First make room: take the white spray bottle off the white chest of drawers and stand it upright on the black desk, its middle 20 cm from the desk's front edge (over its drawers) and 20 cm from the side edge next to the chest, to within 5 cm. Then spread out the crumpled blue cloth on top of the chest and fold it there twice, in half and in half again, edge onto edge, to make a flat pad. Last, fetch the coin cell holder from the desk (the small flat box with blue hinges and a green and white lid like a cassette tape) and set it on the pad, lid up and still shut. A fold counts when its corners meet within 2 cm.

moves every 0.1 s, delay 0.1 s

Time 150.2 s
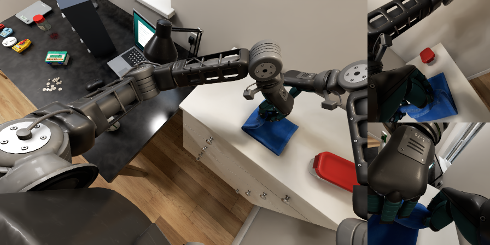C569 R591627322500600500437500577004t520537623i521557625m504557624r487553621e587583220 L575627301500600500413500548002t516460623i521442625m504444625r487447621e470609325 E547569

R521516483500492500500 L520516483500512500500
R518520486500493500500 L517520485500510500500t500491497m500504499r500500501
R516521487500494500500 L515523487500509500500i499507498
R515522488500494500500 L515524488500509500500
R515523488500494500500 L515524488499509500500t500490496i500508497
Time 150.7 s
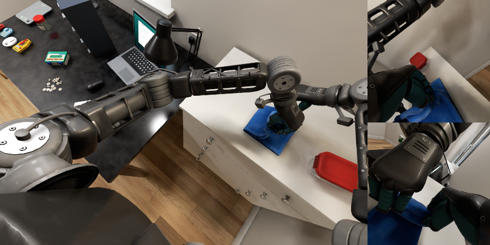C569 R601636315500600500427500568004t520538623i521557625m504556624r487553621e588586219 L585635293500600500424500565002t516460623i520443625m504445625r488448622e481609318 E547569

R515523488500494500500 L515524488500509500500r500501500
R515522489500494500500 L514524488500508500500
R510515492 L509517491500506499500
R504507497500498499500 L504508497r500499500
L500502500500500500500t500489497
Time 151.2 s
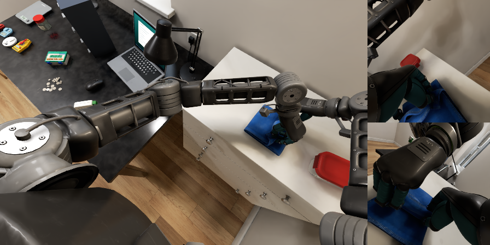C569 R607645310499600500421499562004t520538623i521557625m504556624r487553621e584588222 L591645288500600500433500574002t517461623i521443625m504445625r488450621e489610311 E547569

hold
hold
Lt500489496i499508497m500504498
Rt496509497i499494497m500499499r500501501 Lt500491497i499507498m500503499r500499501
Rt495499500i500503500m500506501r500509501 L500501500t499502500i500498500m500495500r499490501
Rt495487501i500513500m500514501r500518501 Lt499515501i500488500m500485500r500485500
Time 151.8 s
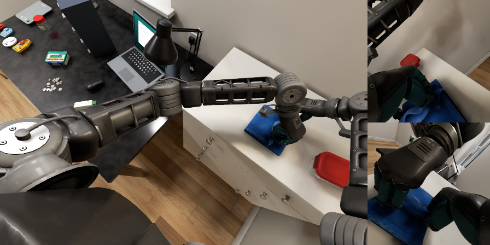C569 R607646310500600500421500561004t520538623i521558625m504557624r487554622e585589222 L591645288500600500433500574002t516460623i521442625m504445625r488448622e489610311 E547569

Rt496482501i500516500m500516500r500515500 Lt499520501i500484500r500482500
Rt498484501r500510499 Lt499517500i500487500m500487500r501489500
Rt499492500m500505500r500507499 Lt500509500r500491500
Lt500503500
hold
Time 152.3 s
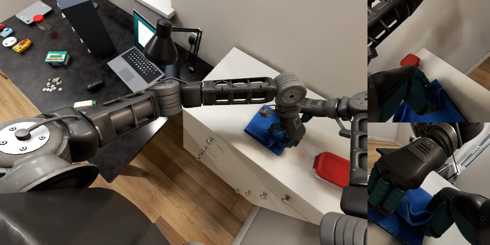C569 R608646310500600500421500561040t515519624i521575625m504574625r487574621e585588222 L591645288500600500433500574040t515481624i521426625m504426625r488426622e489610311 E547569

hold
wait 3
R502485500500502500500 L498486502500499500500
R503471501500503500500 L496472505500497500500
R506466502500506500500 L494466511500494500500
R507472502500509500500m500501500e511489490 L490471515500492500500m500499500r500499500
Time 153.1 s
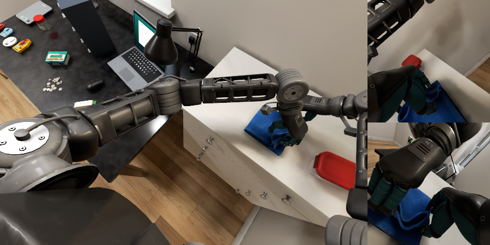C569 R608640310500600500422500563040t515519624i521575625m504574625r487575621e587587220 L590640289500600500432500573040t515481624i521426625m504426625r487425622e489608313 E547569

R511477502500513500500e511489488 L485478520500489500500
R513480503500516500500 L483482524500486500500t500501500i500499500e478497519
R514483504500517500500 L481485528499484500500
R514485504500518500500t500499500i500501500r500501500 L479486529499484500500
R514485504500518500500 L479488529500484500500
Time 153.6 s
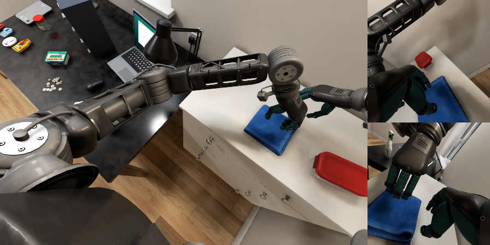C569 R614627311500600500441500581041t515519624i521575625m504575625r487575621e592581214 L582628301501600500416501555042t515482624i521425625m504425625r487424622e477607323 E547569

R515484503500518500500m500501500 L480487529500484500500m500499500r500499500
R515484504500518500500 L480486529500484500500
R515485504500519500500 L479486529500483500500i500499500
R515485504500519500500 L479487529500483501500
R515485504500518500500t500499500i500501500r500501500 L479487529500484501500t500501500
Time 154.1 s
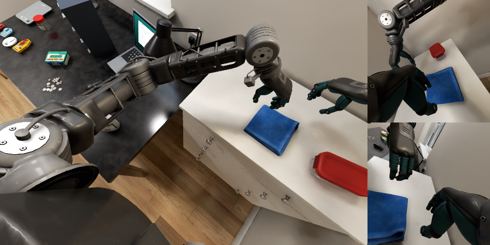C569 R621620313500600500468500595042t515518624i521576625m504576625r487576621e594578211 L572622314501600500405501531043t515482624i521425625m504424625r487424622e467606328 E547569

R515485504500518500500 L480486529500484500500
R514485503500517499500 L481487527500485500500
R509490502500511499500 L488492517500490500500
hold
L500500500
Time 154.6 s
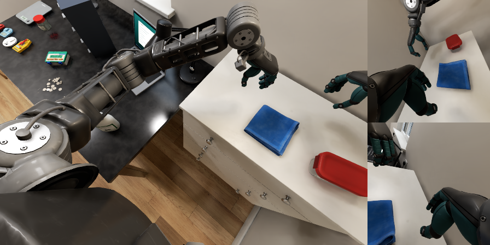C569 R628613315500600500496500600043t515517624i521576625m504576625r487577621e595574209 L563616328500600500400500506044t515483624i521424625m504424625r487424622e457604332 E547569

R500500500 L500500500
R498497498 L497498500
R489485489500501500500e511491480 L481492498500499500500
R479471478500503500500e518487463 L463485495e468496508
R472463471500504501500e518486459 L452482493500498500500
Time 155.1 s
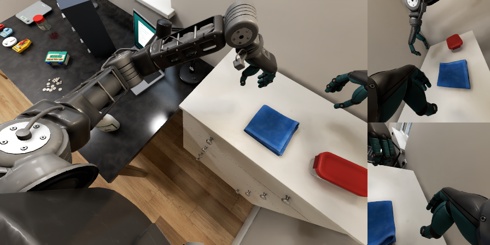C569 R625608312500600500497500600044t515517624i521576625m504576625r487577621e599571202 L558613327501600500400501504044t515483624i521424625m504424625r487424622e451603334 E547569

R470461470500503501500e513486461 L451480493
R471462471500503500500e510484466 L452481494499498500500e460494504
R472462470499503500500 L452481493499498501500
R471459471500503501500 L451479494
R472463471499503501500 L451482494500498501500
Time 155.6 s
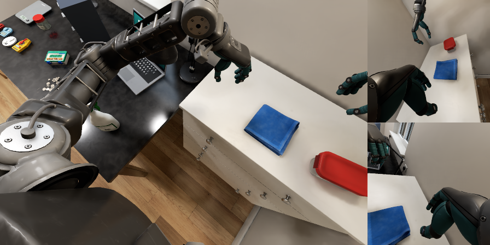C569 R612591298501600501503499600044t515517624i521576625m504576625r487577621e604565187 L536604324501600500400501501044t515483624i521424625m504424625r487424622e434600336 E547569

R471462471499503501500 L451481493
R471461471499503501500e500482479 L452481494499498500500
R472461471500504501500e499481480 L452481495499498500500
R474464473500503500500e498482483 L454482494
R482477483499502500500e499491491 L471488496
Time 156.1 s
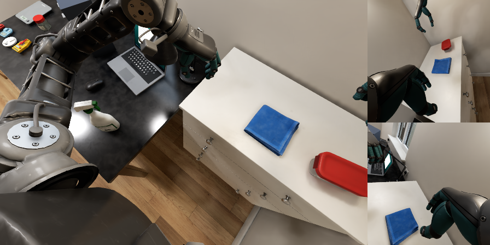C569 R595570282500600501510500600044t515517624i521576625m504576625r487577621e604555174 L509593321501600500400501497044t515483624i521424625m504424625r487424622e403587331 E547569

R493491493e499495498 L489495498
hold
hold
hold
B500505504
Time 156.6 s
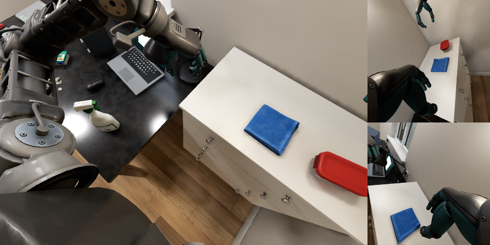C569 R592566278500600500511500599044t515517624i521576625m504576625r487577621e604554173 L504591320501600499400501498044t515483624i521424625m504424625r487424622e400584330 E547569

B499514510
B497524517
L498500502 B496534524
B496544531
B496552537
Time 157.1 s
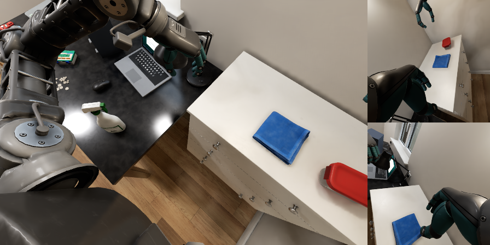C569 R592566278500600499511501599044t515517624i521576625m504576625r487577621e604554173 L504591320501600499400501497044t515483624i521424625m504424625r487424622e400584330 E547569

B496559541
B498565545
B500569548
B503572550
B505572550
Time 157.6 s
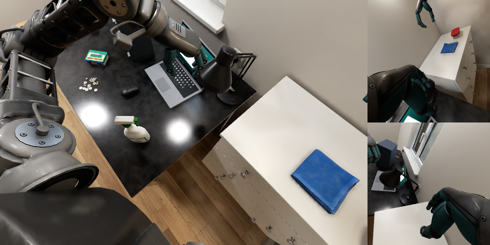C569 R592566279500600500511500599044t515517624i521576625m504576625r487577621e602554179 L504591320501600499400501497044t515483624i521424625m504424625r487424622e395584332 E547569

B507572549
B510569548
B512564546
B512558542
B512551537
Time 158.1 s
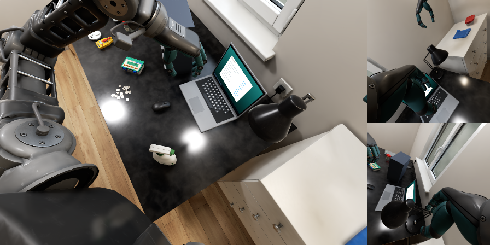C569 R592566279500600500511500599044t515517624i521576625m504576625r487577621e604554173 L504591320501600499400501497044t515483624i521424625m504424625r487424622e399584330 E547569

B512543531
B511534525
B508524518
B505514511
hold
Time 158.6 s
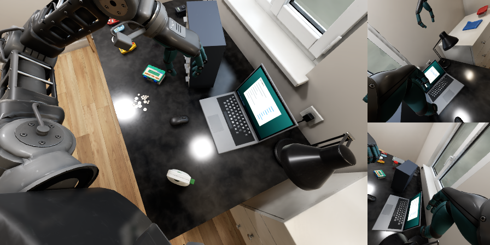C569 R592566279500600500511501599044t515517624i521576625m504576625r487577621e604554174 L504591320501600499400501497044t515483624i521424625m504424625r487424622e399584330 E547569

hold
hold
hold
hold
hold
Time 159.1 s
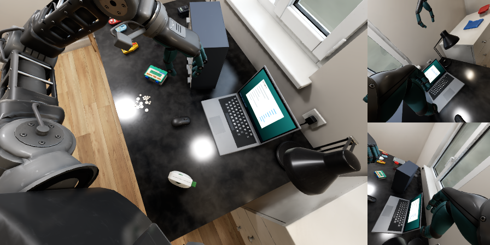C569 R592566279500600500511500599044t515517624i521576625m504576625r487577621e604554173 L504591320501600499400501497044t515483624i521424625m504424625r487424622e400584330 E547569

hold
Lt500503501i500495500m500498500
Lt500518501i500479498m500487500r500494500
Lt499535495i500461491m500468495r500478498
Lt500544484i500457483m500460489r500464493
Lt500535482m501466487r500460486
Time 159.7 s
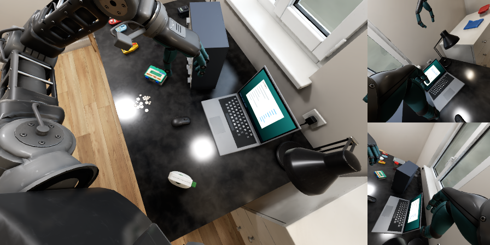C569 R592566279500600500511500599044t515517624i521576625m504576625r487577621e604554173 L504591320501600499400501497082t515501625i521401623m503408625r487415622e400584330 E547569

Lt499518487i500485490r500472488
Lt501506494m500488492
Lt501502497r500492494
hold
L497503508500497500500
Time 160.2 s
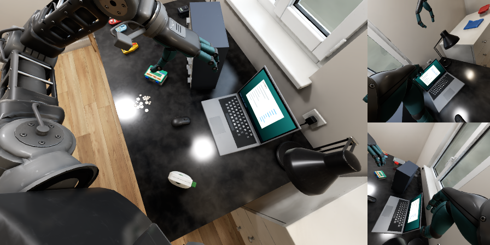C569 R592566279500600500511500599044t515517624i521576625m504576625r487577621e604554173 L504591320501600499400501497096t515536606i521371607m504370608r487371606e400584330 E547569

L493507519500493500500
L490509527500490500500e477484488
L490510530501489499500e487506490
L488514537501486499500e496533491
L484519544501483499500
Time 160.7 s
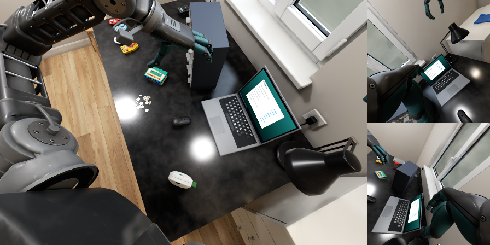C569 R592566279500600500511500599044t515517624i521576625m504576625r487577621e604554173 L501594329501600500401501485096t515537606i521371607m504370608r487369604e393581326 E547569

L481523547500481500500
L480524546501482500500
L481526545501483500500
L481527543501484500500
L481528541501485500500
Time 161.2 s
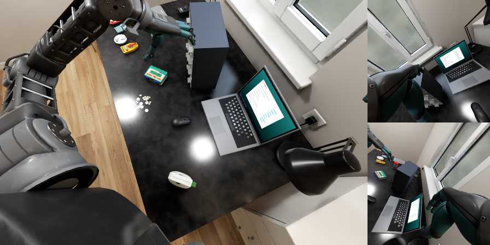C569 R592566279500600500511500599044t515517624i521576625m504576625r487577621e604554173 L491607354502600501411502454096t515537606i521371607m504370608r487369604e391601318 E547569

L481530539501486500500t500499501r500502502
L482532538501487500500t500496503i500502502m500501501
L482533536501487500500t500497502i500501501r500503503
L481534534501488500500t500498502i500501501
L481537532501489500500t500498502i500504503m500504504r500503503
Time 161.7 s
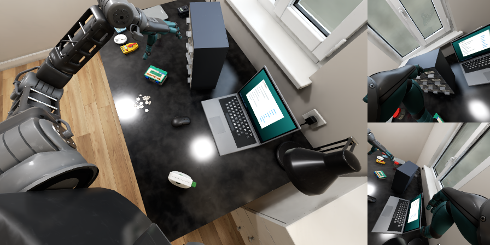C569 R592566279500600500511500599044t515517624i521576625m504576625r487577621e604554173 L481623374502600502425503434096t515534608i521372608m504371609r487372607e390609312 E547569

L481538530501490500500t499500500i500501501m501500500r500502502
L481539529501490500500t500497502i500503502m500501500r500503502
L480541528501491499500t500498503i500501501m500501501
L480543526501491499500t500499501r500503502e501509492
L480544525500492500500t500500501i500503503m500504504e502509494
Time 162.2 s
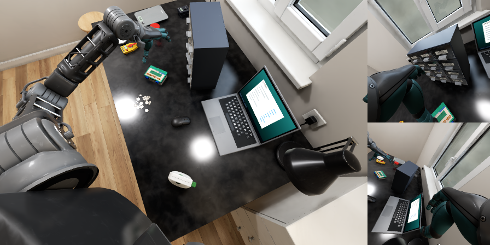C569 R592566279500600500511500599044t515517624i521576625m504576625r487577621e604554173 L472641388503600503437504423096t515531611i521375611m504373610r487376610e391615308 E547569

L480543525500492500500t500497502i500504503m500505504r500503503e505509496
L481543525501492500500i500504504m500505504r500502502
L481543524501492500500t500497502i500504503m500505503r500503502
L480544524501492500500t500498502m500503503
L482540523501493500500t500498501r500501501
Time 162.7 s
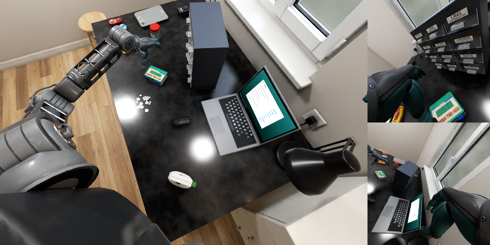C569 R592566279500600500511500599044t515517624i521576625m504576625r487577621e604554173 L461665402502600504450504414096t515527614i521380616m504380616r487380613e395621306 E547569

L489524514t500501500i500501501m500499500
L496509505500498500500t500497501i500504502m500502500
Lt500499501i500501500m500501500
hold
L501502499i500498499
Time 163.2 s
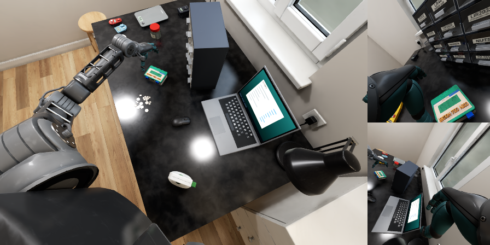C569 R592566279500600500511500599044t515517624i521576625m504576625r487577621e604554173 L457674407502600504455505411096t515525616i521383617m504382618r488380614e397622307 E547569

L503511498
L506521496
L507527495
L507527495
L507526496501501500500
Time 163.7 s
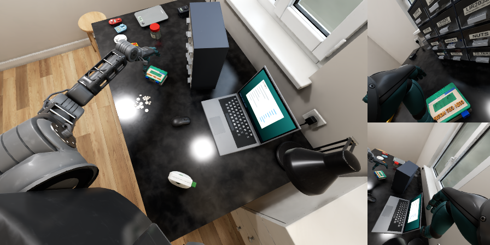C569 R592566279500600500511501599044t515517624i521576625m504576625r487577621e604554173 L459683405502600504454505411096t515525616i521382616m504381618r488380614e400626305 E547569

L507524496
L504516497
hold
hold
hold
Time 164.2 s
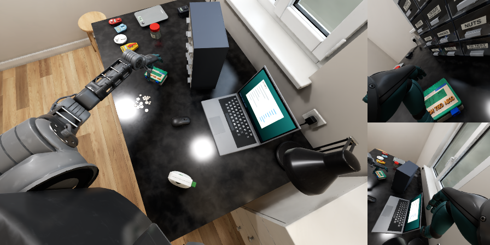C569 R592566279500600500511500599044t515517624i521576625m504576625r487577621e604554173 L461691404502600505454505412096t515525616i521382616m504381618r488380614e402628304 E547569

L500506500
L500513500
L500518500
L500518500
L500517500
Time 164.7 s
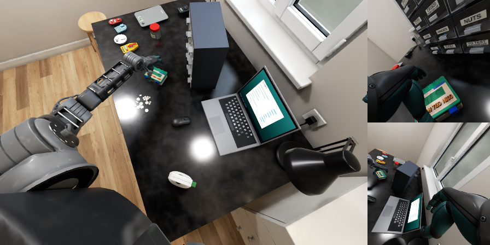C569 R592566279500600500511500599044t515517624i521576625m504576625r487577621e604554173 L461695404502600505454505411096t515525616i521382616m504381618r488380614e404629304 E547569

L500516500
L500510500
hold
hold
L500500500t500498502i500505504m500505504r500506504
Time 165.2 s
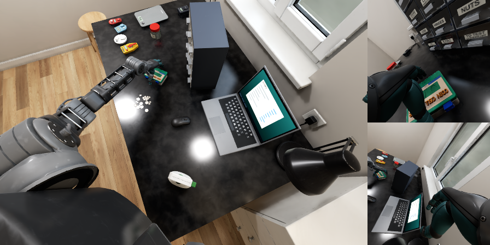C569 R592566279500600500511500599044t515517624i521576625m504576625r487577621e604554173 L461701404502600505454505412096t515525616i521382616m504381618r488380614e407631304 E547569

Lt500488507i500511507m500512507r500512508
Li500512507m500512506r500512507
Lt500489505i500513506m500512504r500513504
Lt500485503i500512503m500511502r500514501
Li500510501m500513500r500512500
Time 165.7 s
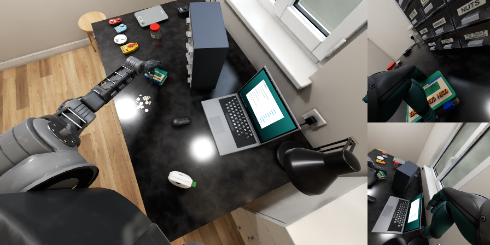C569 R592566279500600500511500599044t515517624i521576625m504576625r487577621e604554173 L461701404502600505454505412095t515509624i521399626m504399625r488400622e407631304 E547569

Lt500490501i500509500m500512500r500511500
Lt500501500i500496500m500512500r500511500
Lm500512500r500499500
Lt499496501i500502500m500499500r500499500
Lt499488501i500509500r500500499
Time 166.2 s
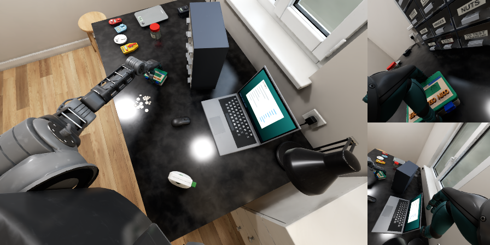C569 R592566279500600500511500599044t515517624i521576625m504576625r487577621e604554173 L461701404502600505454505412085t515507624i521401626m504412626r487407622e407631304 E547569

Lt500482502i500510500m500498500r500501500
Lt500486501i500506500m500503499r500502500
Lr500504500
Lm500504500r500504500
hold
hold
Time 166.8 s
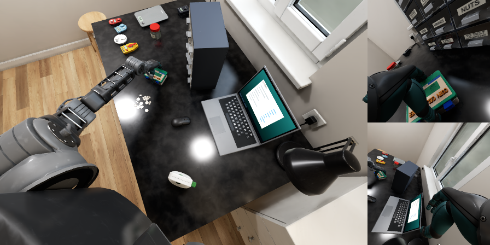C569 R592566279500600500511500599044t515517624i521576625m504576625r487577621e604554173 L461701404502600505454505412079t516502624i521406625m504410625r487407621e407631304 E547569

L500492500
L500483500
L500471501
L500462501
L501455498500501500500
L502453495499503500500
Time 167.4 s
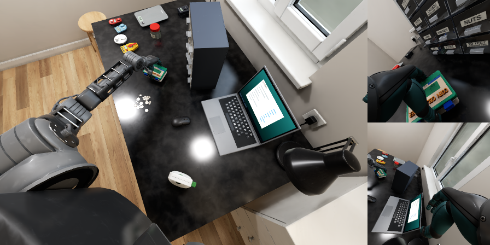C569 R592566279500600500511500599044t515517624i521576625m504576625r487577621e604554173 L461691404502600505454505412079t516502624i521406625m504410625r487407621e403628304 E547569

L504452489500507500500
L507452483500510500500
L510453475500513500500
L512453471499516500500
L513452469499517500500
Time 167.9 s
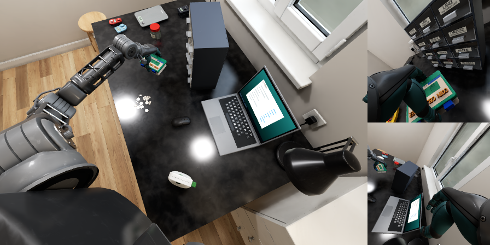C569 R592566279500600500511500599044t515517624i521576625m504576625r487577621e604554173 L465664395503600505440506420079t516502624i521406625m504410625r487407621e390619304 E547569

L513452469500518500500
L513452469500518500500
L513453469499518500500
L513452469499518500500
L514452469500518500500t498488501r501504501
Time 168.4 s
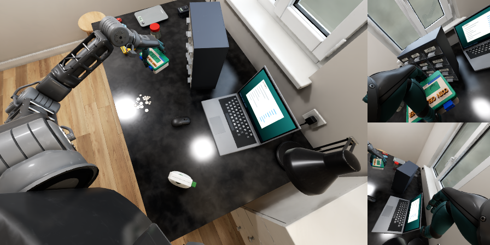C569 R592566279500600500511500599044t515517624i521576625m504576625r487577621e604554173 L471643381504600503420505440079t516502624i521406625m504410625r487407621e385613305 E547569

L513452469500517500500
L513452469499517500500
L513451469499518500500r500502500
L514451469499518499500
L513452469500517499500
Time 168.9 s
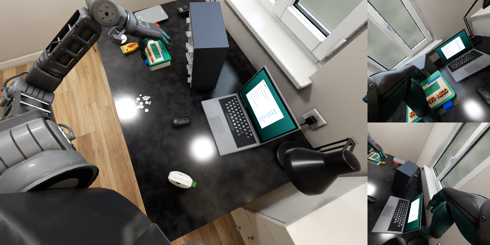C569 R592566279500600500511500599044t515517624i521576625m504576625r487577621e604554173 L478616363504600502405505470079t515502624i521406625m504409625r488407622e386604311 E547569

L513452469500517500500
L513452469500518500500e503466520
L513452469499518500500
L513452469499517500500t500489501r500503500
L514451469499517500500
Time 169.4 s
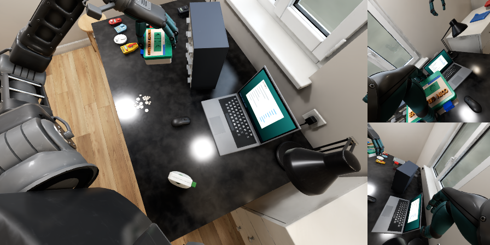C569 R592566279500600500511500599044t515517624i521576625m504576625r487577621e604554173 L484594348505600501400505498079t515502624i521406625m504409625r488407622e387592319 E547569

L514451470499517500500
L512455472500516499500
L508471482500510499500
L504488492
L501499499
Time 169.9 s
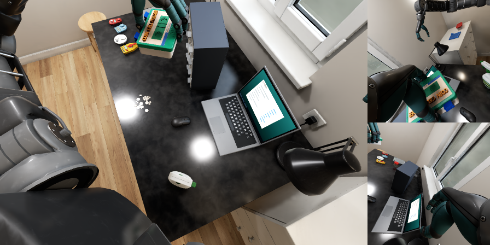C569 R592566279500600500511500599044t515517624i521576625m504576625r487577621e604554173 L490572334505600500403505525079t515502624i521406625m504409625r487407621e388566324 E547569

hold
hold
hold
B499499498
B498496492
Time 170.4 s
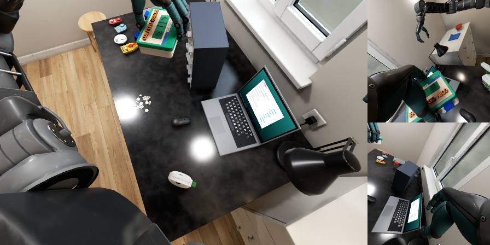C569 R592566279500600500511500599044t515517624i521576625m504576625r487577621e604554173 L490572334505600499403505525079t515502624i521406625m504409625r487407621e388566324 E547569

B497492483
B496487473
B494482464
B493478456
B492474448
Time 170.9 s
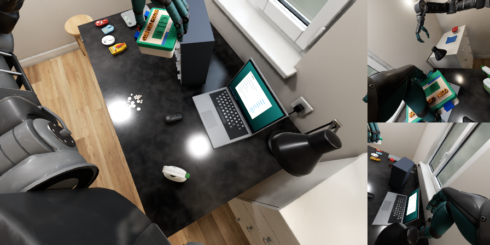C569 R592566279500600500511500599044t515517624i521576625m504576625r487577621e604554173 L490572334505600499403505525079t515502624i521406625m504410625r487407621e388566324 E547569

B492469441
B492464434
B493460428
B495456423
B497453419
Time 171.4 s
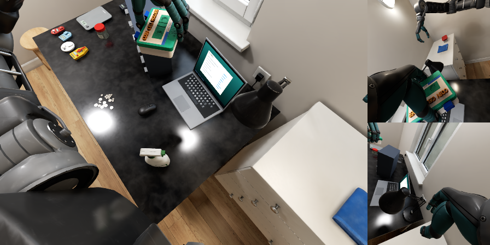C569 R592566279500600500511500599044t515517624i521576625m504576625r487577621e604554173 L490572334505600499403505525079t515502624i521406625m504410625r487407621e388566324 E547569

B499451416
B502449414
B505449413
Lt501489501i500506501 B509449412
B512450413
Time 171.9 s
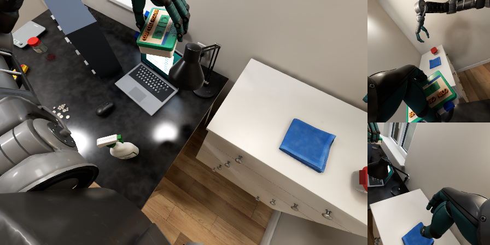C569 R592566278500600500511500599044t515517624i521576625m504576625r487577621e604554173 L490572334505600499403505525079t515502624i521406625m504410625r487407621e388566324 E547569

B514452416
B516456419
B518460423
B519464428
B518468434
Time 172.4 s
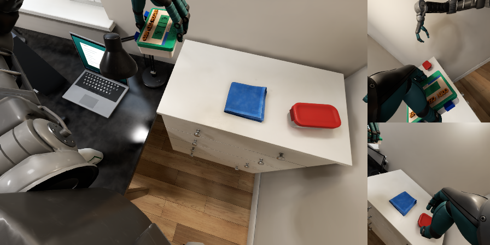C569 R592566279500600500511500599044t515517624i521576625m504576625r487577621e604554173 L490572334505600499403505525079t516502624i521406625m504410625r487407621e388566324 E547569

B517473440
B516477447
B515482455
Lt499489501i500505501m501503499r500503500 B512486464
B509490473
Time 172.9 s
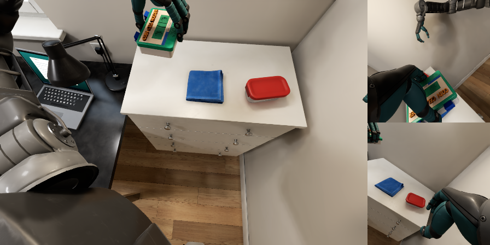C569 R592566279500600500511500599044t515517624i521576625m504576625r487577621e604554173 L490572334505600499403505525079t516502624i521406626m504410625r487408621e388566324 E547569

B506493482
hold
hold
hold
hold
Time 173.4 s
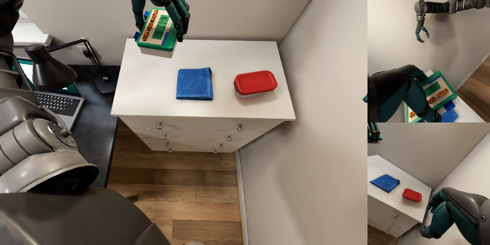C569 R592566279500600500511500599044t515517624i521576625m504576625r487577621e604554173 L490572334505600499403505525080t516502624i521406626m505410625r487408621e389566324 E547569

hold
hold
hold
L514516510500497500500
L527532520500493500500
L534541525500491500500
